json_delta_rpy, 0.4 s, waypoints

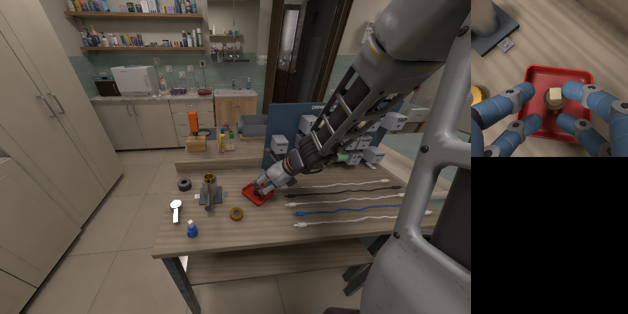R 747 42 73, 40 42 -82, 71 -70 -1, 26, tips 18 -21 146, 18 20 146, -18 15 146, -18 -15 146. Camera 323 181 493, 82 -8 -56, -10 -100 0

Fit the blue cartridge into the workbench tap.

{"arm": {"position": {"x": -34.9, "y": 53.8, "z": 30.0}, "rotation": {"roll": -3.4, "pitch": 4.2, "yaw": -1.2}, "grip": 0.22, "thumb": {"thumb_x": 0.0, "thumb_y": -0.9, "thumb_z": 0.3}, "index": {"index_x": 0.0, "index_y": 2.0, "index_z": 0.0}, "middle": {"middle_x": 0.0, "middle_y": 6.5, "middle_z": 0.1}, "ring": {"ring_x": 0.0, "ring_y": -5.6, "ring_z": 0.1}}}
